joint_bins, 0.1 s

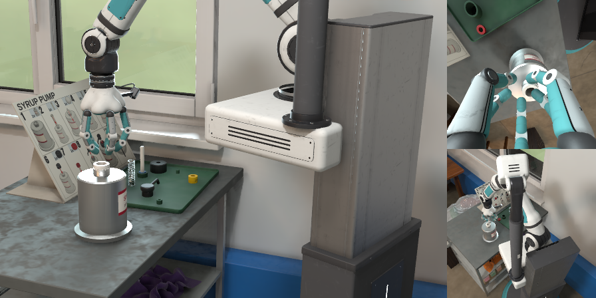R joints -20 33 111 0 37 -103, 523 170 211, -1 0 -100, -55 83 0, 37, tips 0 -26 147, 25 -8 147, 15 22 146, -16 21 146, -25 -8 147. Torso joints 822. Base. Camera -700 1194 692, 61 -74 -29, -76 -64 2

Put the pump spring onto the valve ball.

137 131 123 128 129 117 60 128 128 128 128 128 128 128 128 128 128 128 128 128 128 128 128 128 128 128
